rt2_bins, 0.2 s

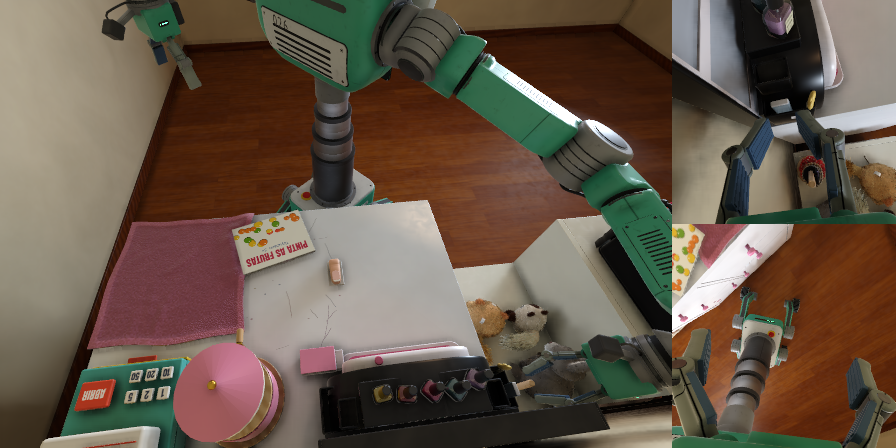R 396 -64 283, 0 0 -100, 0 -100 0, 116. L 339 795 94, 53 -41 -74, -63 -77 -2, 26. Base. Camera 617 615 637, -41 -40 -82, -70 72 0

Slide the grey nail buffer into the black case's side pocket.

0 128 128 128 128 128 128 0 111 132 147 128 128 128 127 128 128 128
